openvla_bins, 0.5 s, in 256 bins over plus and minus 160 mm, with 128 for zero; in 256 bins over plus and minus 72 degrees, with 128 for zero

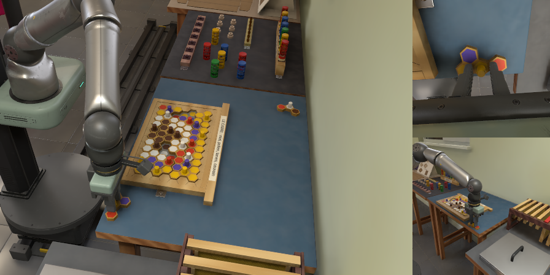R -221 152 943, -6 74 67, -14 66 -74, 26. Base. Camera 779, 6 -74 -67

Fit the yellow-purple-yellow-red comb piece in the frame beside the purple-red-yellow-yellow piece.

128 128 128 128 128 128 0 128 128 128
